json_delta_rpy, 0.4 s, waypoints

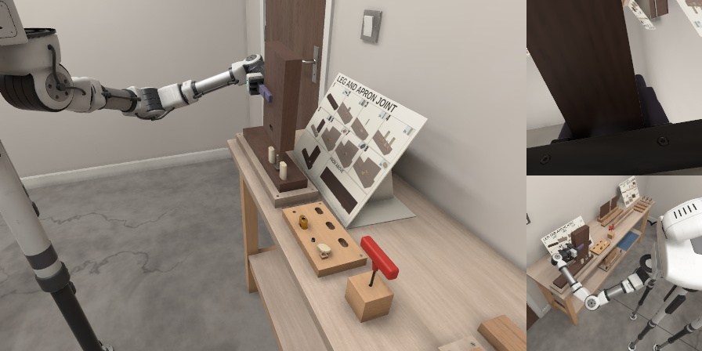R 721 -250 255, -42 -90 -12, 91 -42 0, 40. Base. Camera 143 -834 507, 57 64 -52, 74 -67 -2

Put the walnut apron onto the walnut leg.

{"arm": {"position": {"x": -26.2, "y": -17.9, "z": -13.2}, "rotation": {"roll": -6.8, "pitch": 3.0, "yaw": -0.2}, "grip": 0.26}, "base": {"forward": -0.1, "left": -1.2, "turn_left": 0.0}}
